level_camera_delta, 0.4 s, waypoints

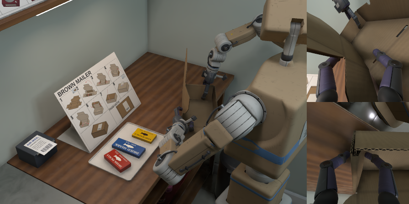R 260 1030 1504, -23 97 -2, -8 -4 -100, 35, tips 0 -28 146, 0 24 147. L 153 1011 1295, 28 26 92, 61 70 -38, 68, tips 0 47 147, 0 -37 146. Base. Camera 1058, 0 58 81, 100 0 0

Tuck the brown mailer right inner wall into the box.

R498502505507500501490t500510500i500499500 L501512499500501504517t500520497i500502500 B500500500
